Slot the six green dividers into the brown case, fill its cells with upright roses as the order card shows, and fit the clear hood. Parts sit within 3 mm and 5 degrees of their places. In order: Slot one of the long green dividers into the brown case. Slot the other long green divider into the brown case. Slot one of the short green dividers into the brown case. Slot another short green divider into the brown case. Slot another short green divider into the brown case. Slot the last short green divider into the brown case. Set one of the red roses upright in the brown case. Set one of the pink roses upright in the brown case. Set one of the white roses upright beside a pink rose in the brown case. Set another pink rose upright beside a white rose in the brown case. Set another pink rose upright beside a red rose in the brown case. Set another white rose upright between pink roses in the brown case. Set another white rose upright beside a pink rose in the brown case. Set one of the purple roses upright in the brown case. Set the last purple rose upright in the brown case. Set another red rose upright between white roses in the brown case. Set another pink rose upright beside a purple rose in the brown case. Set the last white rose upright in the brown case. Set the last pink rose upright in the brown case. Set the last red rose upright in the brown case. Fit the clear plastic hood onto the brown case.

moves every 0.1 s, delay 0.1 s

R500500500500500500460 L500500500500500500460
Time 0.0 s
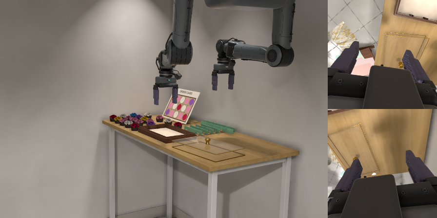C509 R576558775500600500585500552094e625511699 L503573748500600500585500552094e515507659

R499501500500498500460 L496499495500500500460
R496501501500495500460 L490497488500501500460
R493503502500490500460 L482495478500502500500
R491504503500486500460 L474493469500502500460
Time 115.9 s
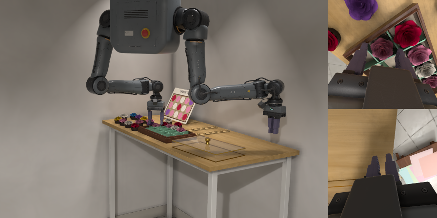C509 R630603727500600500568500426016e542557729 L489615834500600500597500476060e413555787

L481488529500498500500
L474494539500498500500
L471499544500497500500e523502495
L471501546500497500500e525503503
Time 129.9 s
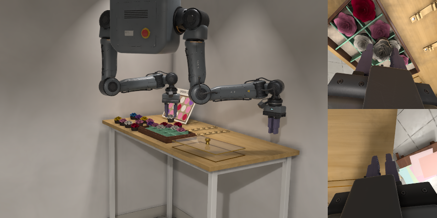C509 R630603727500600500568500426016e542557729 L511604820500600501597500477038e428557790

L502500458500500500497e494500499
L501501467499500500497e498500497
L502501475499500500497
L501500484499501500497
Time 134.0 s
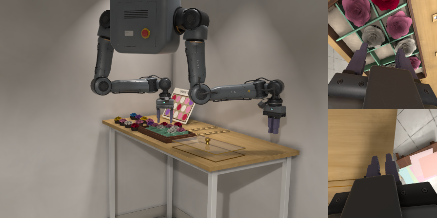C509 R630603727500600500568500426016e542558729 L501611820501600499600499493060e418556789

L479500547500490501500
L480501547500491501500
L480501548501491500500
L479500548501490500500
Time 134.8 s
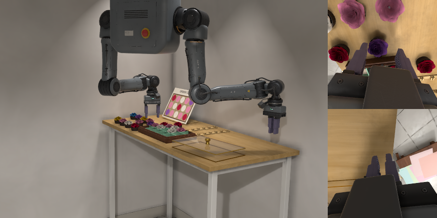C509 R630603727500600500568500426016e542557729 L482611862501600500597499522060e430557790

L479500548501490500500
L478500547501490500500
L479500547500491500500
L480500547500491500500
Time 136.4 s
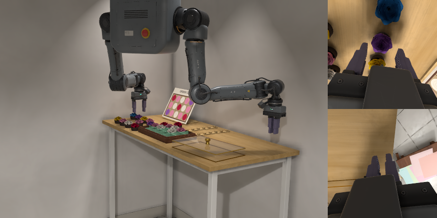C509 R630603727500600500568500426016e542557729 L460612910500600500585500553060e437555823

L499519499
L499516500
L500510500
L500503500500500500497
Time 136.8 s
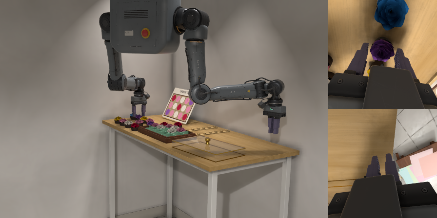C509 R630603727500600500568500426016e542557729 L459620910500600500585500553057e435555824

hold
L500500500500500500497
hold
L500500500500500500497
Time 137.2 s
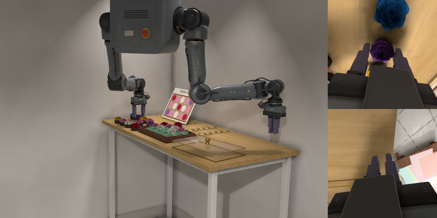C509 R630603727500600500568500426016e542557729 L460620910500600500585500553051e435555824

hold
L500499500500500500497
hold
L501498500500500500497
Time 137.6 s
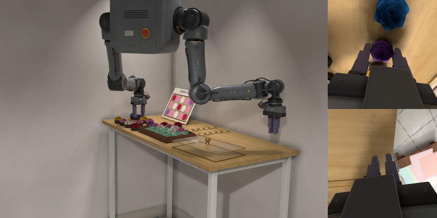C509 R630603727500600500568500426016e542557729 L460620910500600500585500553048e435555824

L500491500500500500497
L500480500500500500497
L501467496500501500497
L502460490500503500497
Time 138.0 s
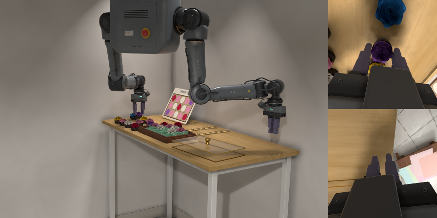C509 R630603727500600500568500426016e542557729 L460614909500600500585500553044e436555823

L505471474500507500497
L508487458499511500497e508506464
L509497449499513500497e506505458
L510501448500514501497e500503455
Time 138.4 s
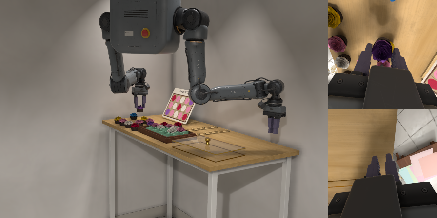C509 R630603727500600500568500426016e542557729 L462603896500600500591499542042e440557813

L510502448500515501497e496501455
L509502448499514500497e494499456
L510501448499514500497
L510501449499514500497
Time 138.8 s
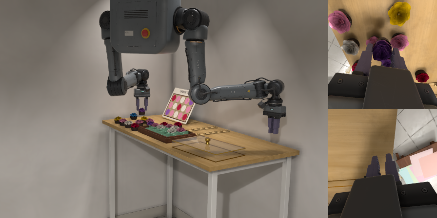C509 R630603727500600500568500426016e542558729 L468603870500600501598500518039e437557788

L510502449499514500497
L510502449500514500497
L509501449500514499497
L509501450499514499497
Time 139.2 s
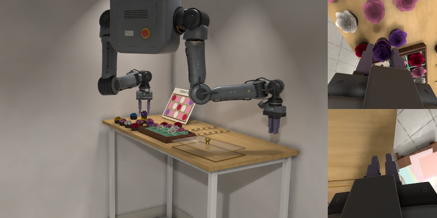C509 R630603727500600500568500426016e542558729 L472604850500600501600500499037e430554776

L509501455499513500497e476491484
L507501462499510500497e478493491
L505501472500507500497e482495496
L504501481500506500497e487497499
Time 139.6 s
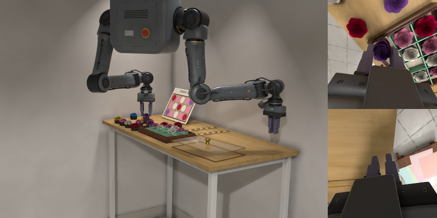C509 R630603727500600500568500426016e542557729 L475604831500600500598500481036e418550768

L503501488499504500497
L502501493499502500497
L501500497500501500497
L500500499500500500497
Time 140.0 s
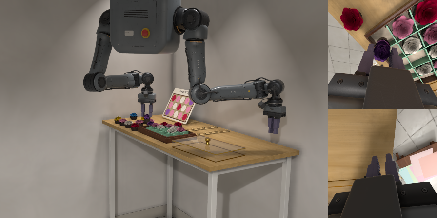C509 R630603727500600500568500426016e542557729 L477604826500600500597500476034e414550768

L500500500500500500497
L500500500500500500497
L500500501500500500497
L500500501500500500497
L500502500500500500497
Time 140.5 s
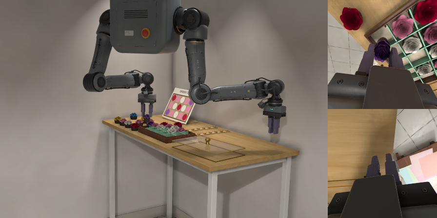C509 R630603727500600500568500426016e542557729 L476604826500600500597500476033e413550768

L499508500500500500497
L499516501500500500497
L500523501500500499497
L500526500500500499497
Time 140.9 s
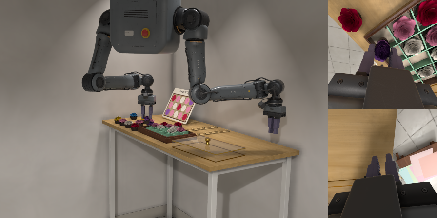C509 R630603727500600500568500426016e542557729 L476608826500600500597500476032e410550771

L500522500500500500497
L500516500500500500497
L500508500500500500497
L499503499500500500497
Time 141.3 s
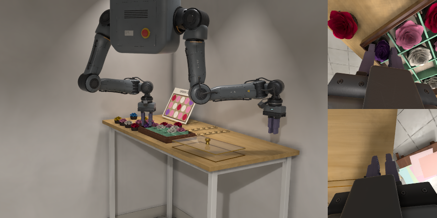C509 R630603727500600500568500426016e542557729 L476618827500600500597500476031e403551782

L500501499
L500501499499500500497
L500501499499500500497
hold
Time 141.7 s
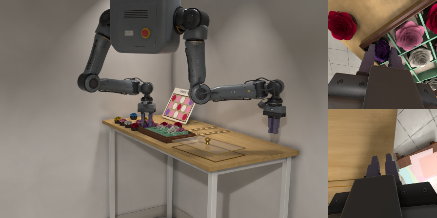C509 R630603727500600500568500426016e542557729 L476618827500600500597500476031e404551782

L500501499500500500529
hold
hold
hold
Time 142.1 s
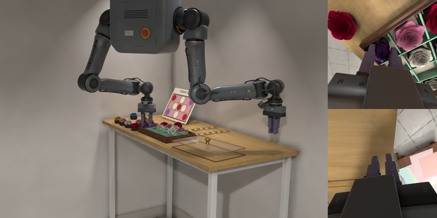C509 R630603727500600500568500426016e542557729 L476618827500600500597500476030e403551782

hold
hold
L501498500
L501489500
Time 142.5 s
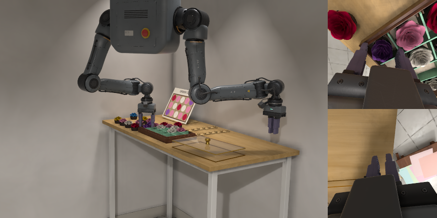C509 R630603727500600500568500426016e542557729 L476618826500600500597500476060e403551782

L500480500
L500476499
L500478500
L500487501
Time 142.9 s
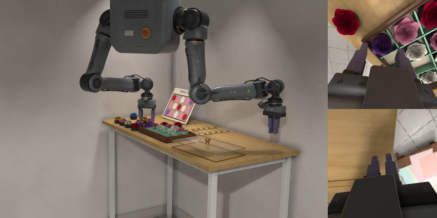C509 R630603727500600500568500426016e542557729 L476610826500600500597500476060e410550771

hold
hold
L500500500
B500499500
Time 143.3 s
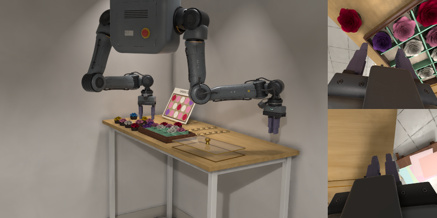C509 R630603727500600500568500426016e542557729 L476607827500600500597500476060e411550771

B497494500
B491484500
B485472500
B480461500
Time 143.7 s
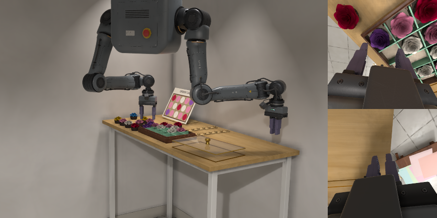C509 R634603721500600500568500426016e546557722 L480607821500600500597500476060e415550764

B476454500
B473449500
B471447500
L500500499 B471447500
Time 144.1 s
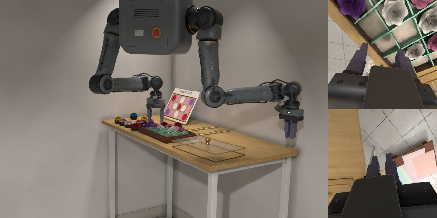C509 R645603702500600500568500426016e556557707 L491607802500600500597500476060e424550749

B474450500
B477456500
B481464500
B486474500
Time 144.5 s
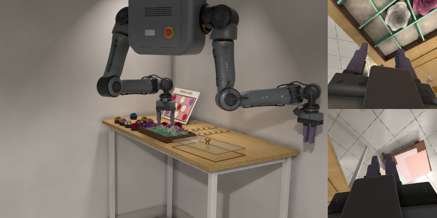C509 R659603679500600500568500426016e571557681 L505607779500600500597500476060e439550723

B492485500
hold
hold
hold
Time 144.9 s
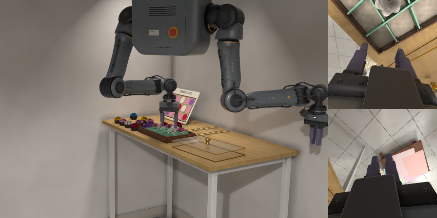C509 R661603675500600500568500426016e573557677 L507607775500600500597500476060e441550719

hold
hold
hold
hold
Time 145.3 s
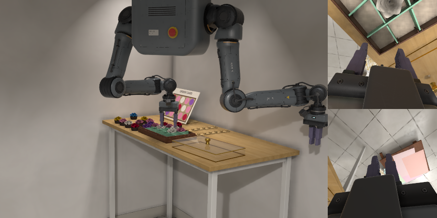C509 R661603675500600500568500426016e573557678 L507607775500600500597500476060e441550720

L497500509500497500500
L494501519500494500500
L491502532500491500500
L488502542500489500500
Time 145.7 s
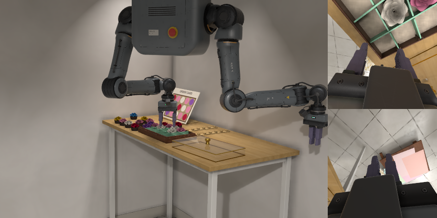C509 R661603675500600500568500426016e573557678 L505608781500600500598500482060e444550719

L487502546500487500500
L486502548501486500500
L485502549501486500500
L485502549500486501500
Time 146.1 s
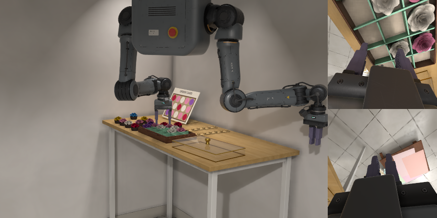C509 R661603675500600500568500426016e573557678 L499609802500600500600500503060e457554723

L485502549500486501500
L485502549501487500500
L485502548501487500500
L485503548501486500500
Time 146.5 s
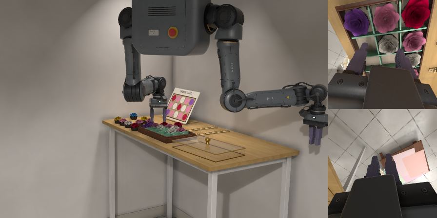C509 R661603676500600500568500426016e573557678 L492610823500600499597500523060e465557737

L486502548501486501500
L486502547500487501500
L487502541500488500500
L490501534501490500500
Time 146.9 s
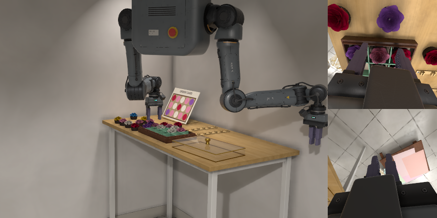C509 R661603676500600500568500426016e573557678 L485611846500600499589500545060e467557759

L492501524501493500500
L495501517501495500500
L497501511
L498500506500499500500
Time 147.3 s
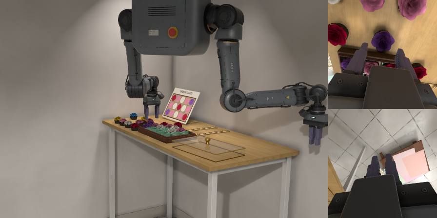C509 R661603676500600500568500426016e573557678 L482612854500600500585500552060e466556766

L499500503500499500500
hold
hold
hold
L499509499500500500497
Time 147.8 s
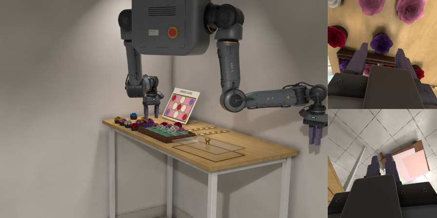C509 R661603675500600500568500426016e573557678 L482612855500600500585500553060e466556767

L499517499
L499519499
L500516500500500500497
L500509500500500500497
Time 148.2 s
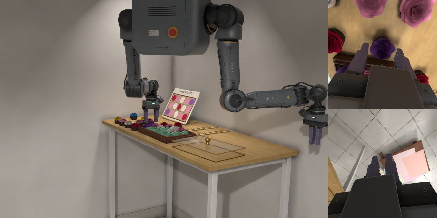C509 R661603675500600500568500426016e573557678 L481620855500600500585500553056e463556768

hold
L500500500500500500497
hold
L500500500500500500497
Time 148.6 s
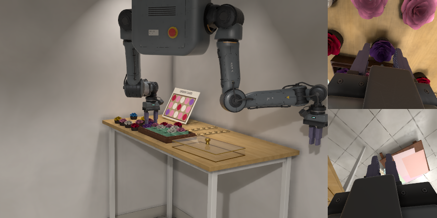C509 R661603675500600500568500426016e573557678 L481620855500600500585500553051e463556768

hold
L500500500500500500497
hold
L500500500500500500497
L500499500500500500497
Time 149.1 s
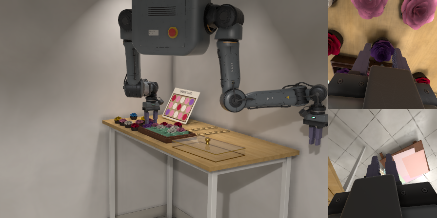C509 R661603675500600500568500426016e573557678 L481620855500600500585500553047e463556768

L500491500500500500497
L500480500500500500497
L502468498500501500497
L506461494500503500497
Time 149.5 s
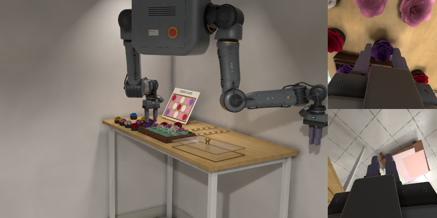C509 R661603675500600500568500426016e573557678 L481616855500600500585500553044e464556767

L515470481500507500497e516501485
L524485468500511500497
L530496460499513500497
L531501459499514500497
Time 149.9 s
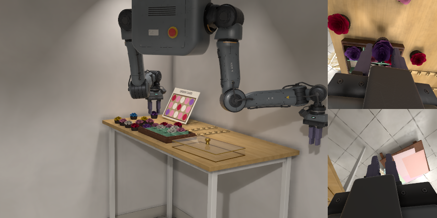C509 R661603676500600500568500426016e573557678 L488603847500600501590500544042e470557760

L531501461500514500497
L531501461500514500497
L532501460500515500497
L532501459499515500497
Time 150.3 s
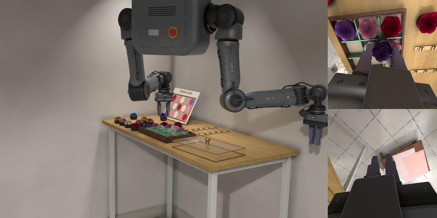C509 R661603676500600500568500426016e573557678 L504603827500600501598500521039e469557745

L531501460499514500497
L531502461500514500497e496499484
L530502461500514499497
L530501461499514499497
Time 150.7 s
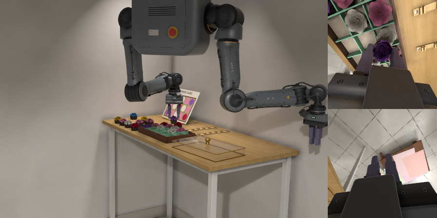C509 R661603675500600500568500426016e573557678 L516604812499600501600501501037e467557739

L527500465499512500497
L523501471500510500497
L517501479500508500497
L511500486499505500497
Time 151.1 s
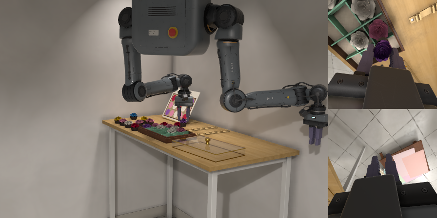C509 R661603675500600500568500426016e573557677 L528604796500600501598500482036e465557737

L507500491499503500497
L505500494500502499497
L502500498500501499497
L500500500500500500497
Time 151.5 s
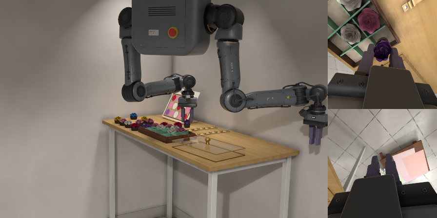C509 R661603675500600500568500426016e573557678 L532604791500600500597500476034e465557737

L500500500500500500497
L500500500500500500497
L500500500500500500497
L500500500500500500497
L500502500500500500497
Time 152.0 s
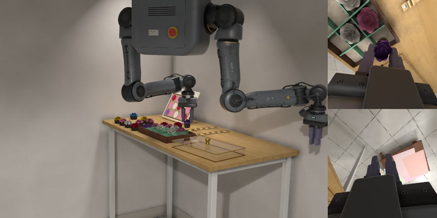C509 R661603675500600500568500426016e573557678 L532604791500600500597500476033e465557737

L500508500500500500497
L501516500500500500497
L501523500500500500497
L500526500500500500497
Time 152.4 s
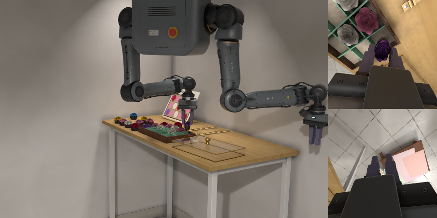C509 R661603675500600500568500426016e573557678 L532608791500600500597500476032e463557739

L500523500500500500497
L500516500500500500497
L500508500500500500497
L500503500500500500497
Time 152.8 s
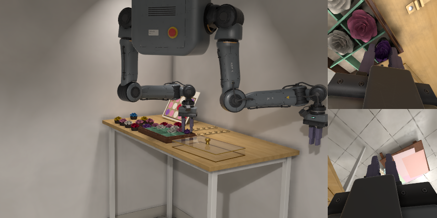C509 R661603676500600500568500426016e573557678 L533618791500600500597500476031e459558745

hold
L500501500500500500497
L500501500500500500529
hold
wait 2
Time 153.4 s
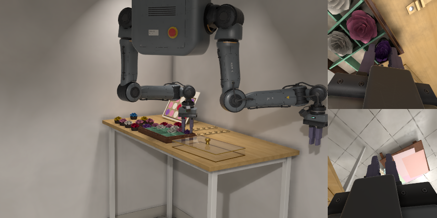C509 R661603675500600500568500426016e573557678 L533618791500600500597500476032e459558745

hold
hold
L500498500
L500491500
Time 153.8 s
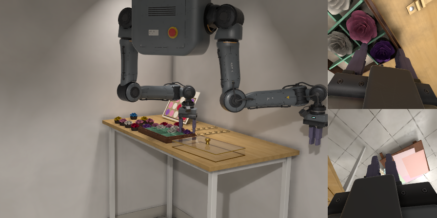C509 R661603676500600500568500426016e573557678 L533618791500600500597500476060e458558745

L500484501
L498482512
L496485527
L495492540
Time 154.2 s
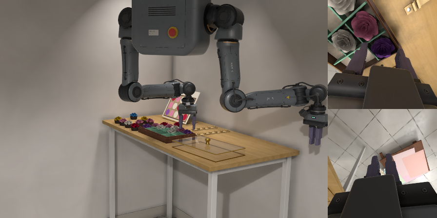C509 R661603675500600500568500426016e573557678 L532612793500600500597500476060e461558742

L493499546
L492501549
L492501549500500500500
L493501549
